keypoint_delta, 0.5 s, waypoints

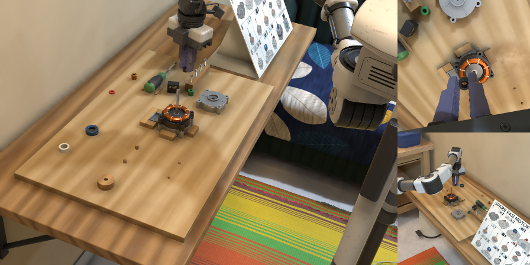R 35 707 1217, 0 100 1, 76 1 -64, 13. Base. Camera 898, 6 60 80, 100 -9 0

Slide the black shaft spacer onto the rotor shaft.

R485507461507501486493500514 B500500500
